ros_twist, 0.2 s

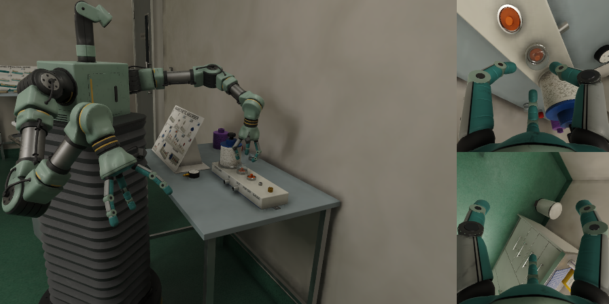R 504 -351 189, 53 0 -85, 70 -56 44, 142, tips 0 -82 147, 71 41 147, -71 41 147. L 558 344 130, -11 13 -99, -72 -70 -1, 62, tips 0 39 146, 34 -20 146, -34 -19 146. Base. Camera 951 -920 547, -34 89 -29, 93 37 5

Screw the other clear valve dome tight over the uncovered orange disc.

right_twist: {linear: {x: 0.000, y: 0.000, z: 0.000}, angular: {x: 0.00, y: 0.00, z: 0.00}}
right_gripper: {position: 0.142}
right_thumb: {thumb_x: 0.000, thumb_y: 0.000, thumb_z: 0.000}
right_index: {index_x: 0.000, index_y: 0.000, index_z: 0.000}
right_middle: {middle_x: 0.000, middle_y: 0.000, middle_z: 0.000}
left_twist: {linear: {x: 0.076, y: 0.090, z: 0.051}, angular: {x: 0.06, y: -0.51, z: 1.36}}
left_gripper: {position: 0.063}
left_thumb: {thumb_x: 0.000, thumb_y: 0.000, thumb_z: 0.000}
left_index: {index_x: 0.000, index_y: 0.000, index_z: 0.000}
left_middle: {middle_x: 0.000, middle_y: 0.000, middle_z: 0.000}
cmd_vel: {linear: {x: 0.000, y: 0.000}, angular: {z: 0.00}}
